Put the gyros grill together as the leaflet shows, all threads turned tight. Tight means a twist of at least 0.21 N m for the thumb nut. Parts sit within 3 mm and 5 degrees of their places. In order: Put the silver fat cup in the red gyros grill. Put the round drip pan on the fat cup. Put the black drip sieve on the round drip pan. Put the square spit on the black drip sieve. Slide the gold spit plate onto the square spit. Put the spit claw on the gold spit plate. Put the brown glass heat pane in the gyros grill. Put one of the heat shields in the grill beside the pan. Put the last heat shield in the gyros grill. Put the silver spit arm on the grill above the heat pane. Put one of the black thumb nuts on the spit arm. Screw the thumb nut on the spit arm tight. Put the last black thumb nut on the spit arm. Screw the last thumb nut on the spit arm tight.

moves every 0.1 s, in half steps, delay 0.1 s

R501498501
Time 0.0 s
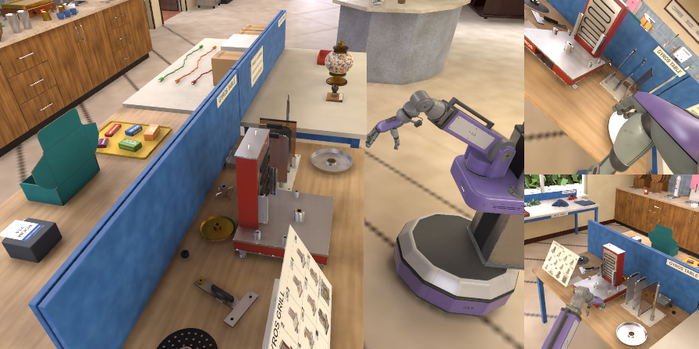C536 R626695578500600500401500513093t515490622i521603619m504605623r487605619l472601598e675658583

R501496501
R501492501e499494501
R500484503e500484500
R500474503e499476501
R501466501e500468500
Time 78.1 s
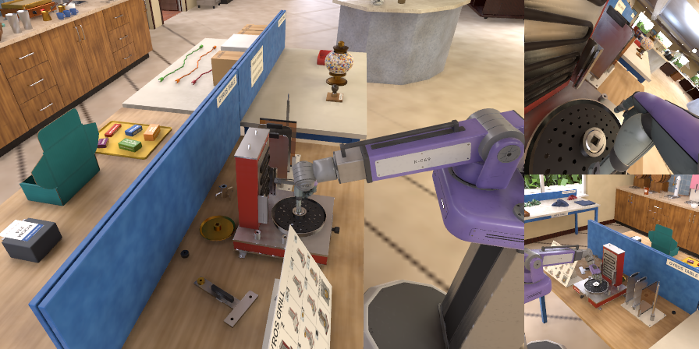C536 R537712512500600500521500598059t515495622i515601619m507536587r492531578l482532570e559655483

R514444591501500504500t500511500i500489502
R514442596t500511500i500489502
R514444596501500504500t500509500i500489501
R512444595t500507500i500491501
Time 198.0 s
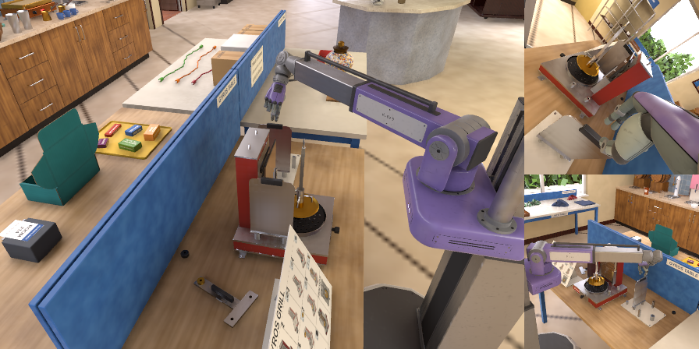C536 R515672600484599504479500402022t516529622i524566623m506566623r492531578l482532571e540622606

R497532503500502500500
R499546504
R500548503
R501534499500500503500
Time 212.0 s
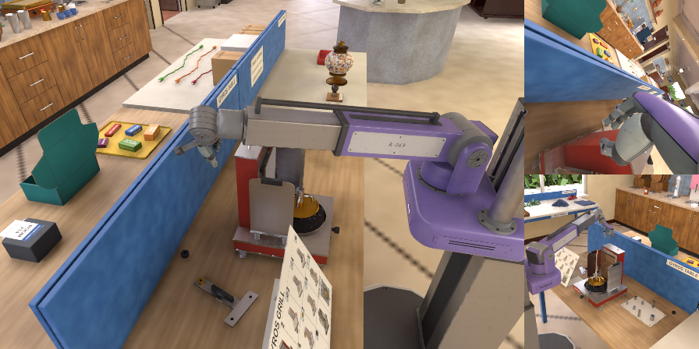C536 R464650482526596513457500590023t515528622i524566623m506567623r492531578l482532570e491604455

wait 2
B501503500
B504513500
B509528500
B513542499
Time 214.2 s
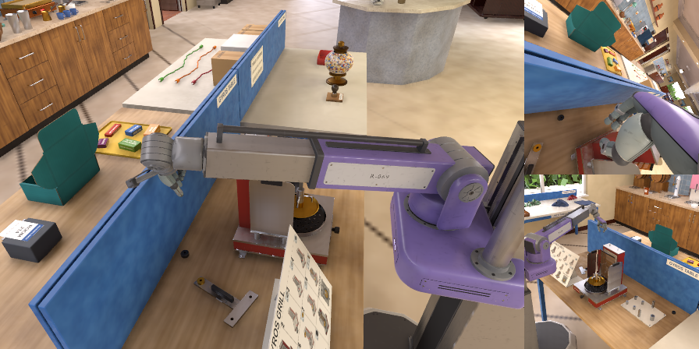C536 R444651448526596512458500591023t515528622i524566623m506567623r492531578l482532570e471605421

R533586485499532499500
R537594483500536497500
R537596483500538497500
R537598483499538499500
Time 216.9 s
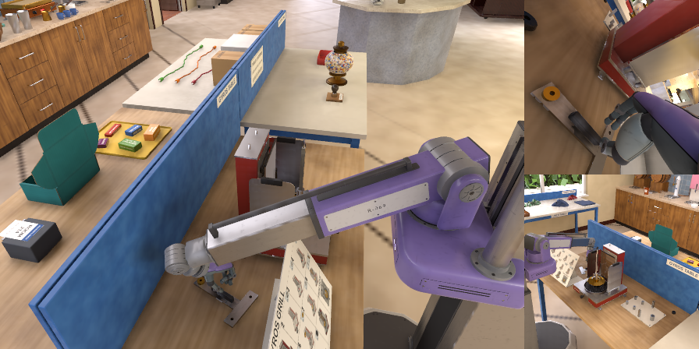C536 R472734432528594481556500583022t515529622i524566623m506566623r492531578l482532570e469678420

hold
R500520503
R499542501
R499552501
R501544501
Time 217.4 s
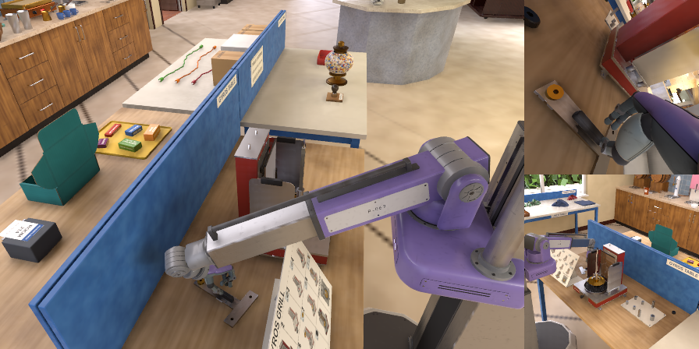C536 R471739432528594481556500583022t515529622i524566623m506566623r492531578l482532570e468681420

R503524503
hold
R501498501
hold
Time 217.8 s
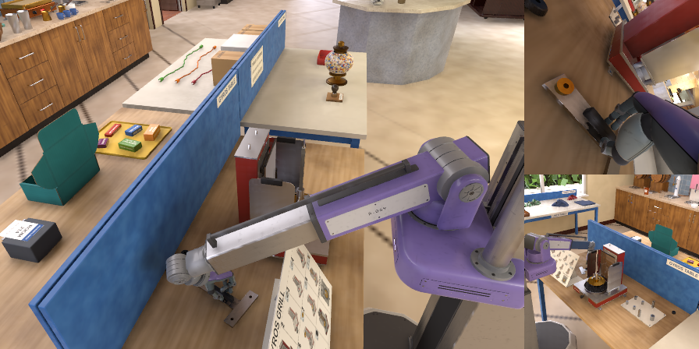C536 R471745432528594481556500583022t515529622i524566623m506566623r492531578l482532570e468687420

hold
R501500501t500502500i500497500m500496500
R501504501t500504500i500495500m500495500
Rm500495500
Rt500504500i500495499m500495500
Rt500504500i500495499m500499500
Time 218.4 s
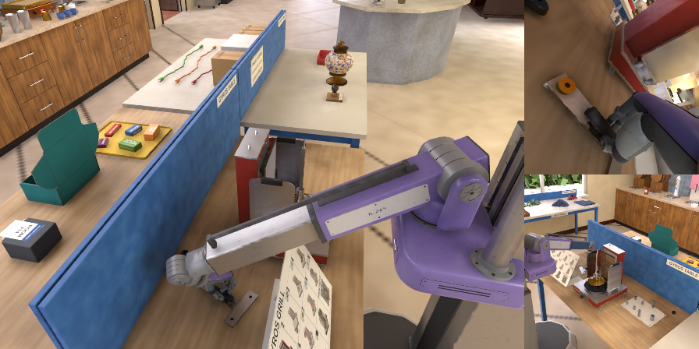C536 R471745432528594481556500583014t515533622i524562623m506562623r492531578l482532570e468687420

Ri499500500
Rt500502499i499500500m500497499
Rt501509496i499497499m500493497r500499497l500500498
Rt502515494i499492498m499490496r500499496l501499496
Rt502516494i499492498m499490496
Rr500499496l502499496
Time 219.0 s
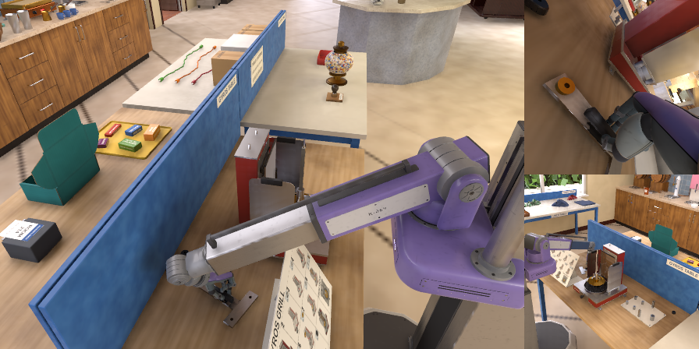C536 R471746432528594481556500583009t515535621i524560622m506560623r492531576l482532567e468687420

Rt502516494r500499496l502500496
Rr500499496l501500496
Rr500499496l501499496
Rr500499496l500499496
R501490501
R501474501t501516494r500499496l500500498
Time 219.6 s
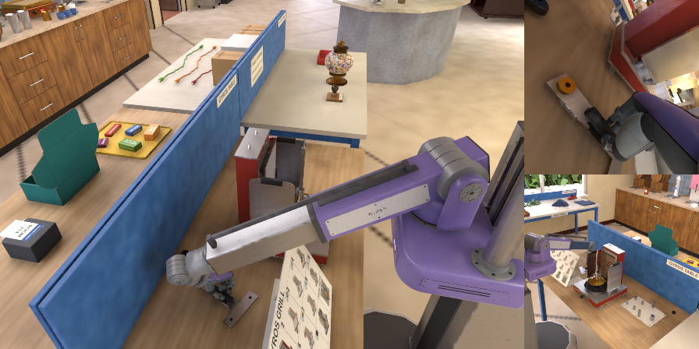C536 R471745432528594481556500583009t515535621i523560622m506559623r492529570l484530560e468687420

R500456506500494500500r500499496l500501498
R496440513500484500500
R491432520500472500500
R487434524500464500500i499492498r500500497
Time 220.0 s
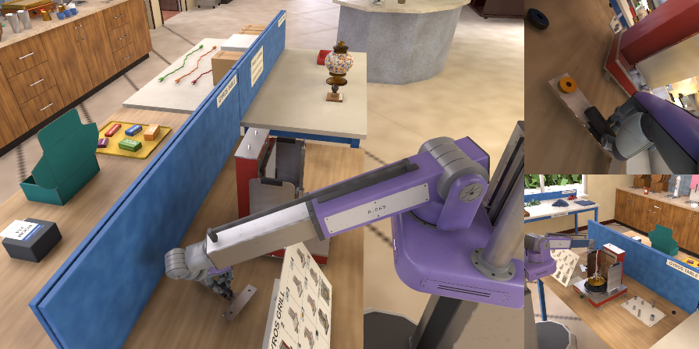C536 R470737434530594483550500586009t516535621i524560622m506559623r492528566l483531557e468681420

R486440525500460500500
R486442525500460500500
R486444525500460500500
R486444525500460500500
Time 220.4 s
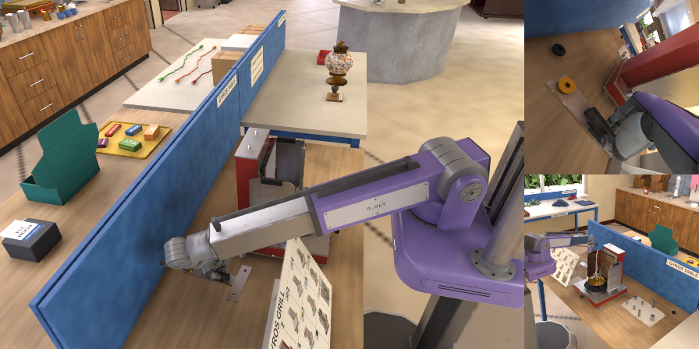C536 R467726439533594491526500597009t515535622i524559622m506559623r492528565l483531557e471671419

R487444524500460500500
R487442524500460503500
R487444524500460503500
R487444527501460501500
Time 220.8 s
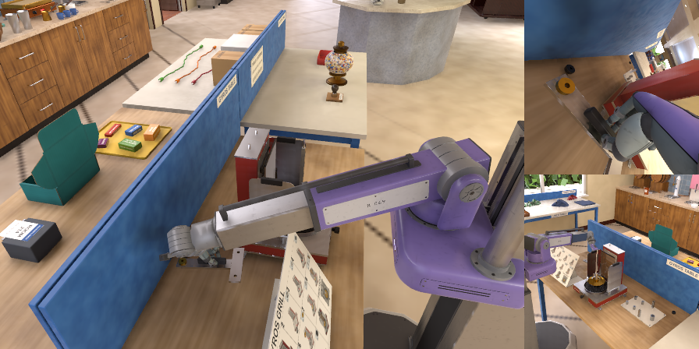C536 R464715444534594500498501600009t515535622i524559622m506559623r492528565l483531557e475661419

R487442527500460500500
R487442527500460500500
R489442525501460501500
R489444525501462501500
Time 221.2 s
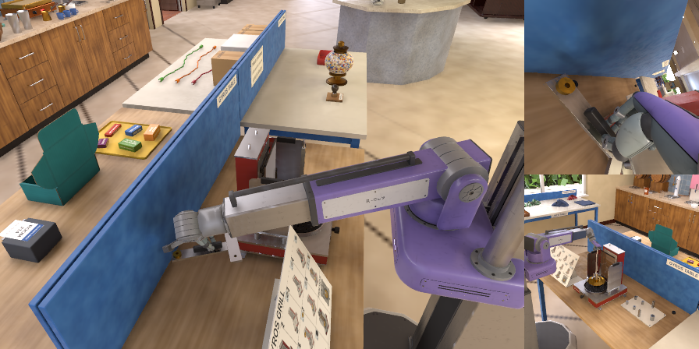C536 R461704449533594510470501595009t515535622i524559622m506559623r492528565l483531557e480652421

R490444527499462501500
R489444528499460501500
R490444527501460501500
R490442527501460501500
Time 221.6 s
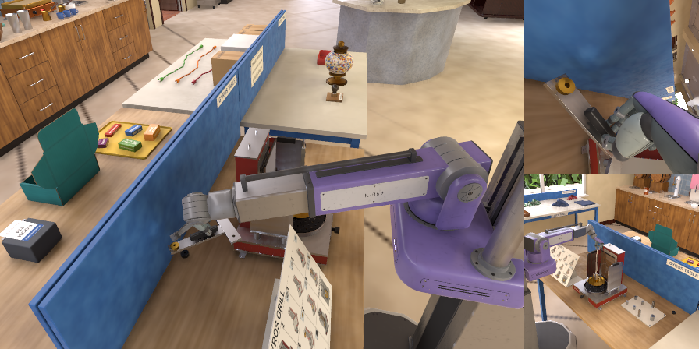C536 R458694455529594518445501584009t515535622i524559622m506559623r492528565l483531557e486643426

R490444527500460500500
R493444527499460501500t500516493i499494498r500501498
R496444530499462501500
R497444531500462503500
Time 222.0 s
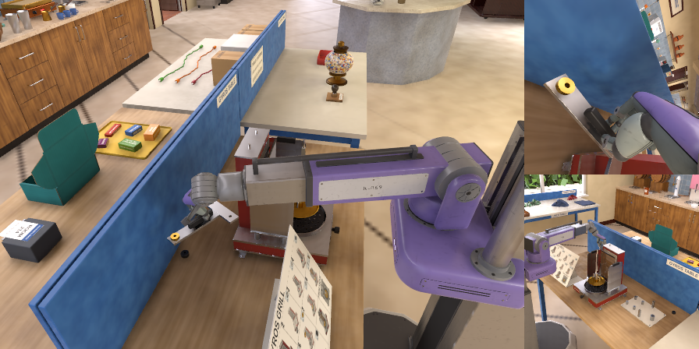C536 R456683460523594525425501566009t515535621i524559622m506559623r492528565l483531557e492634432

R498444533501460501500
R501446533501460501500
R501454527500468500500
R501474516
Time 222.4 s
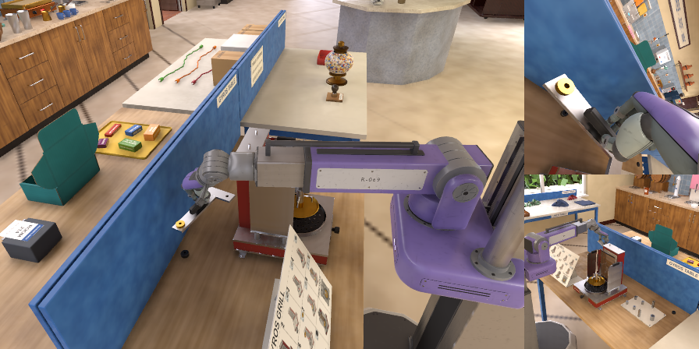C536 R455673467515594531410500543009t515535621i524559622m506559623r492528564l483531557e499626440

hold
hold
hold
hold
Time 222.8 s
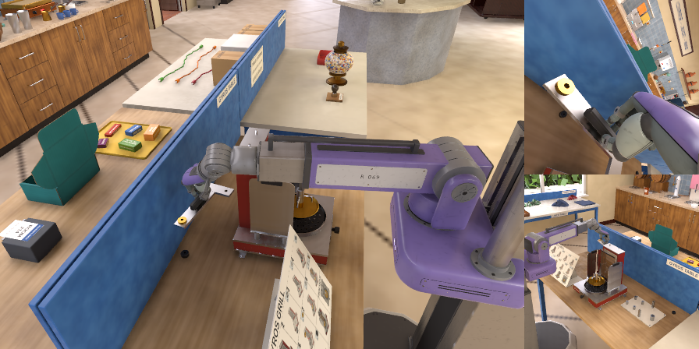C536 R455672468514594531408500539009t515535621i524559622m506559623r492529564l483531557e500623443

hold
R503498500
hold
hold
hold
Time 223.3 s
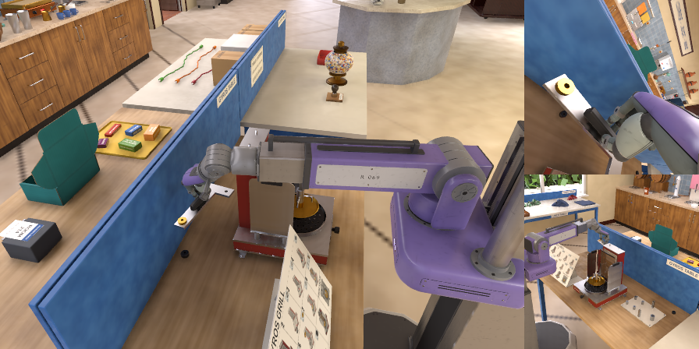C536 R455672468514594531408500540009t515535621i524559622m506559623r492529564l483531557e500624443

R503474514500484500500
R504456527500468500500
R504444535500460500500
R503446537500460500500
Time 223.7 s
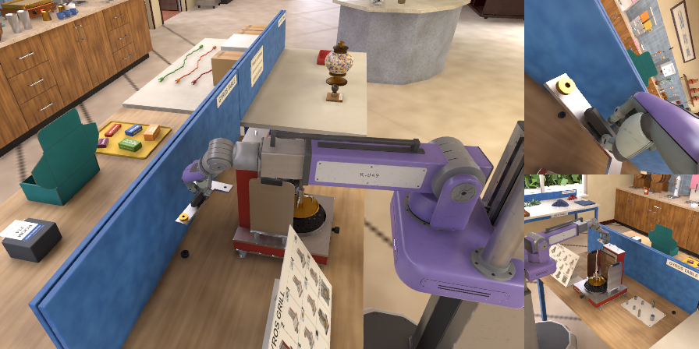C536 R455668470511594533405501530009t515535621i524559622m506559623r492529564l483531557e502621447

R501444535499460501500
R503444537499460501500
R504444535500460500500
R504446535500460500500
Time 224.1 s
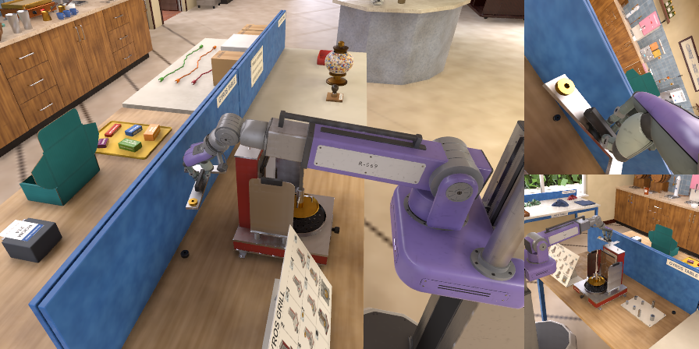C536 R454658477502594534400501503009t515535621i524559622m506559623r492529564l483531557e506612458

R503446537500460500500
R503446537500460500500
R504446535500460500500
R507446535500460500500
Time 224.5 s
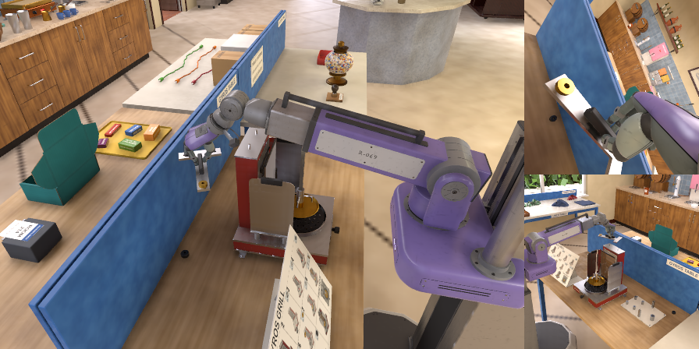C536 R454648484493594533403501476009t515535621i524559622m506559623r492529564l483531557e508604470

R512450538500460500500
R522454540500460503500
R537460540500460503500
R551466540500460500500
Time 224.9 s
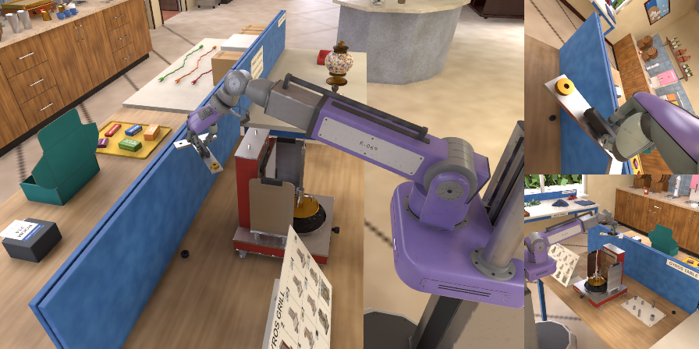C536 R456639491483594530413500450009t515535621i524559622m506559623r492529564l483531557e509596483

R570476540500460497500
R589484542501460499500
R603490542500462500500
R610494543499462499500
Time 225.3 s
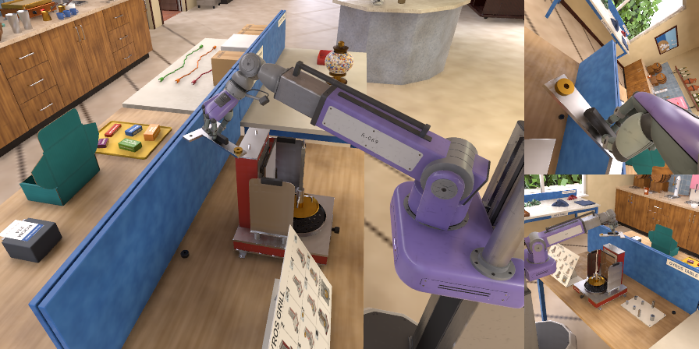C536 R468634499475594524431500428009t515535621i524559622m506559623r492529564l483531557e518592496

R611494545500460497500
R611496545500460497500
R611496545500460497500
R607496543500462497500
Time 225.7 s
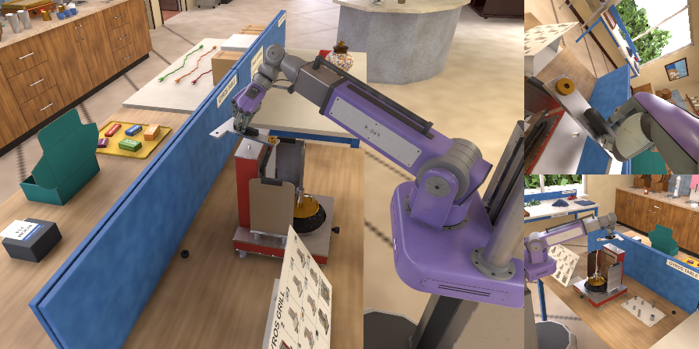C536 R489633507469594516453500412009t515535621i524559622m506559623r492529564l483531557e533592509

R597502539500466497500
R582510532500472497500
R549520519500482497500
R521526507
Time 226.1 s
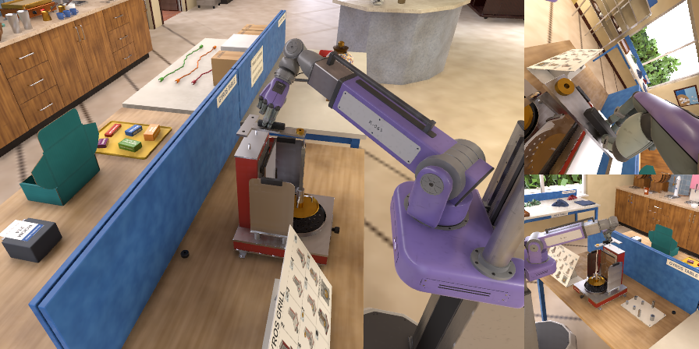C536 R508634514466594509475500403009t515535621i524559622m506559623r492529564l483531557e545593519

R506520500
hold
hold
R501496499
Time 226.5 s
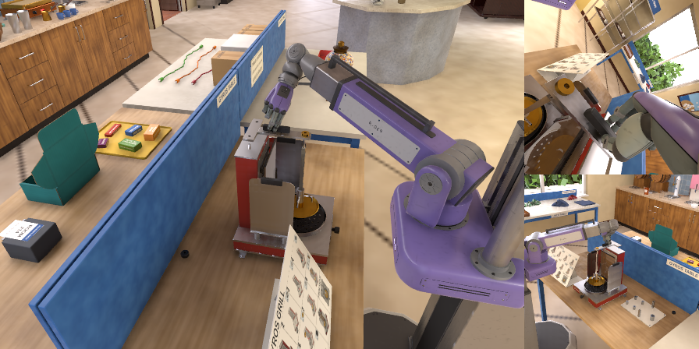C536 R511638515466594507478500402009t515535621i524559622m506559623r492529564l483531557e546596521

hold
hold
hold
R500496497
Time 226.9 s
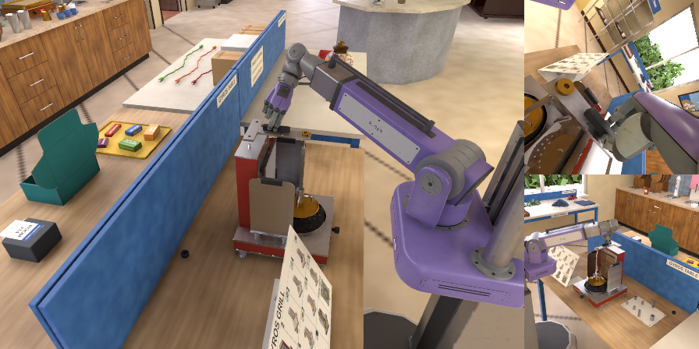C536 R511638515467594508478500402009t515535621i524559622m506559623r492529564l483531557e546596521

hold
hold
hold
R501502499497500503500
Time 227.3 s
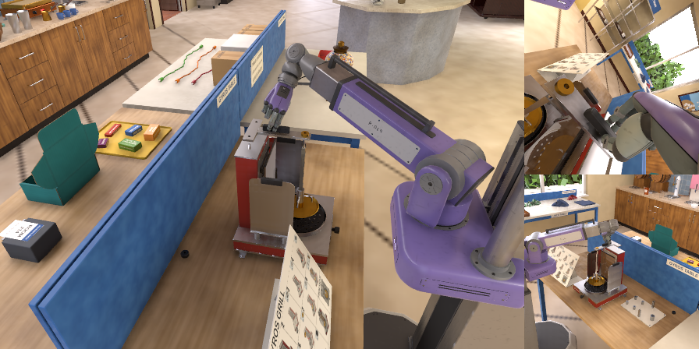C536 R510638515467594508478500402009t515535621i524559622m506559623r492529564l483531557e546596520

R501508499494500503500
R501512499
R501514501
R503516500
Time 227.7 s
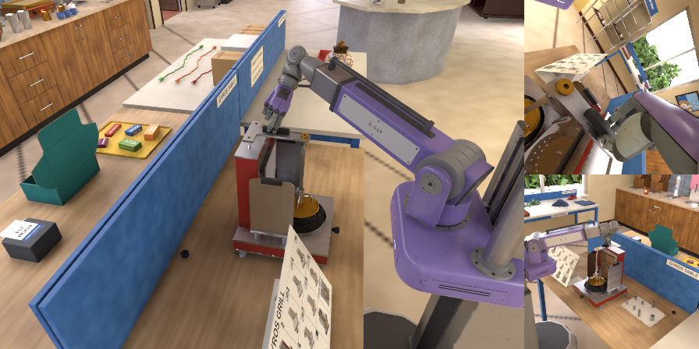C536 R510640514466594505478497402009t515535621i524559622m506559623r492529564l483531557e546598521

R503514500
R501514499
R501514499
R501514499
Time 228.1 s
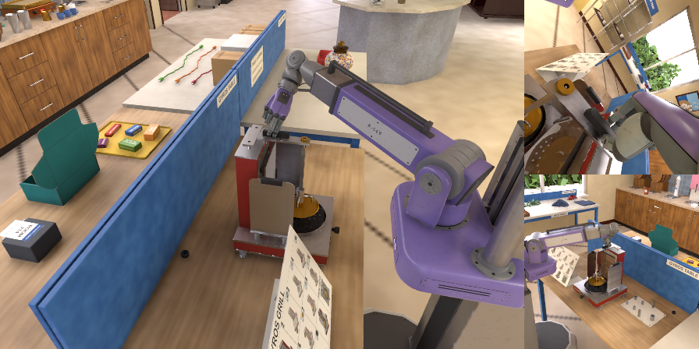C536 R510643515466594505478497402009t515535621i524559622m506559623r492529564l483531557e546601521

R503512500
R503512500
R503512500
hold
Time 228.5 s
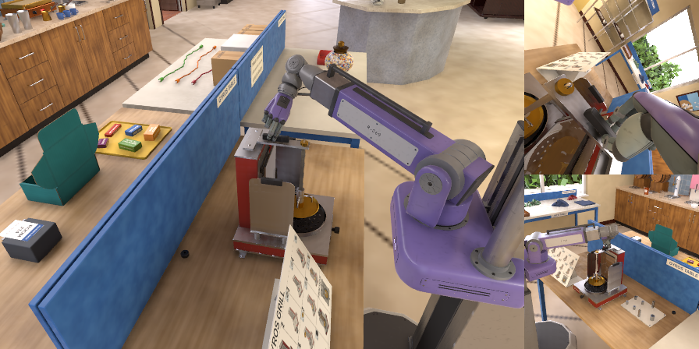C536 R510647515466594505478497402009t515535621i524559622m506559623r492529564l483531557e546604521

R501500499
hold
hold
R500502500t500508497i499497499m500495498r500500499
R500504500t501500500i500501500m500501500r500500499
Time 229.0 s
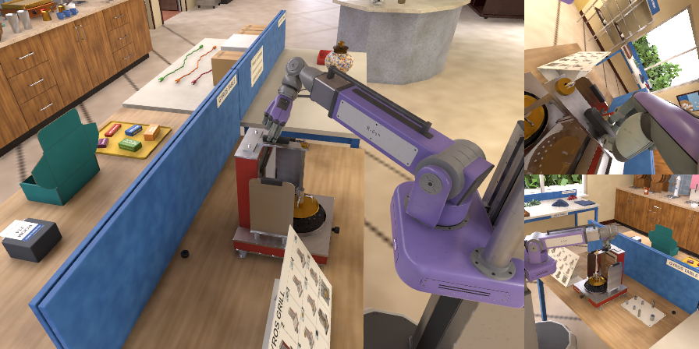C536 R510648515466594505478497402009t515535621i524559622m506559623r492529564l483531557e546605521

Rt500499500r499500500
Rm500501500r499500500
Rt500499500i500501500m500501500r500500499
Ri500501500m500501500r500500499
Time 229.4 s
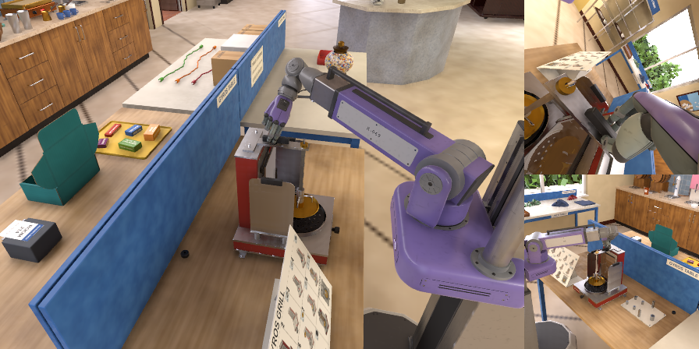C536 R510648515466594505478497402013t514533622i524561623m506561623r492528565l483531557e546605521

Rt500495500i500506501m500505500r500500501l500500501
Rt500494500m500506499r499501505l499501504
Rt501495500i500505500l500500508
Rt501498501i500502500m500502500l500501510
R503484500t501499500i500502499m500501500r500502508l500500506
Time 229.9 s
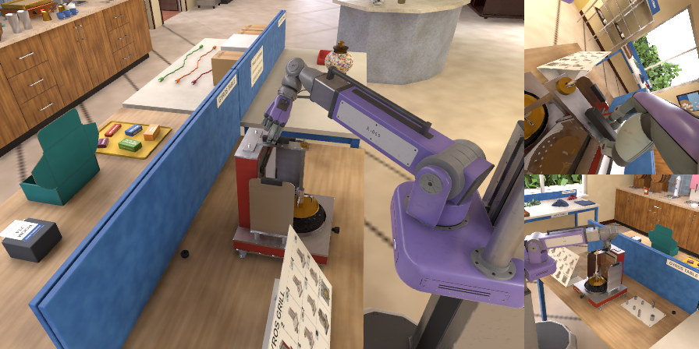C536 R510649515466594505478497402024t515528622i524567623m506567623r492529569l482531562e546605521

R501456499t500496500i500505499m500504500r500502507l500501504
R487442499497506500500t500493500i500508500m500508500r500501504
R460448494499516499500r500501503l500501504
R436466493497528497500
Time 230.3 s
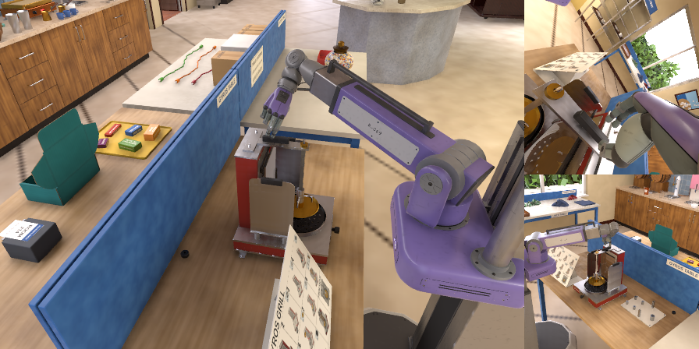C536 R509641514466594505475497403034t515523622i524573623m506572623r492531576l482532567e546600521

R422484490497536497500t500498500l500500503
R417498490496540496500
R415504488496540496500
R417506487497538497500
